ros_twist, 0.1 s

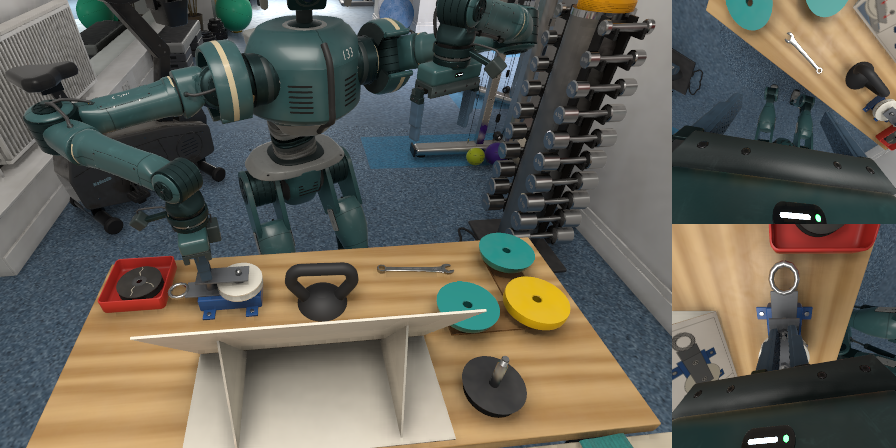R 331 -378 86, 1 1 -100, -98 18 -1, 13. L 404 103 311, 0 0 -100, 0 -100 0, 110. Base. Camera 935 -423 655, -68 38 -63, 49 87 0

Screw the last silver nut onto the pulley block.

right_twist: {linear: {x: 0.004, y: 0.000, z: 0.005}, angular: {x: 0.01, y: -0.02, z: 0.02}}
right_gripper: {position: 0.028}
left_twist: {linear: {x: -0.017, y: 0.048, z: -0.036}, angular: {x: 0.00, y: 0.00, z: 0.00}}
left_gripper: {position: 0.110}
cmd_vel: {linear: {x: 0.000, y: 0.000}, angular: {z: 0.00}}
